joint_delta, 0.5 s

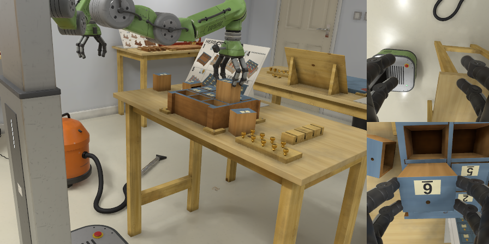R joints 3 -2 62 48 128 138 35, 543 -221 165, 0 0 -100, 0 100 0, 69, tips 18 -43 146, 18 43 147, -18 43 146, -18 -43 146. L joints 52 -19 71 61 120 148 -109, 325 511 176, 0 0 -100, 100 6 0, 87, tips 18 51 146, 18 -51 147, -18 -51 147, -18 51 146. Torso joints 812. Base. Camera -399 -1126 435, 59 74 -32, 79 -62 4

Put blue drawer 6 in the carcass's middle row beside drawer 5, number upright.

R500508438521542439541485t500529494i500458488m500458488r500542488 L500500500500500500500501t500500500i500500500m500500500r500500500
